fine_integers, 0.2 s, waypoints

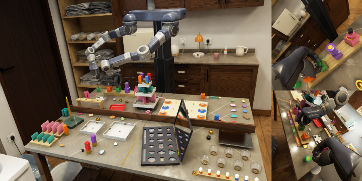R 465 -299 133, 2 4 -100, 50 87 4, 5, tips 15 35 124, 24 53 125, 6 55 125, -10 42 59, -22 40 54. L 431 -90 86, 0 -4 -100, 98 21 -1, 16, tips 16 -30 124, 24 -61 125, 6 -63 125, -10 -43 55, -22 -42 51. Base. Camera 1541 1138 752, -67 -62 -40, -65 76 -9
46460,-29919,13313,8083,30256,649,457,1524,3466,12430,2432,5312,12541,613,5533,12521,-1043,4192,5877,-2178,4012,5361,43121,-9004,8599,19569,24189,-523,1635,1593,-3034,12421,2404,-6064,12475,650,-6274,12530,-971,-4342,5545,-2191,-4179,5061,0,0,0

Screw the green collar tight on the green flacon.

46461,-29946,13335,8085,30250,652,0,1668,4058,12263,2304,4865,12373,592,5417,12456,-1057,4201,5851,-2114,4013,5444,43155,-9196,8711,22794,21275,-580,174,1496,-4743,11851,2261,-5349,12237,579,-5277,12194,-981,-4368,5531,-2157,-4180,5058,-1,-5,-2
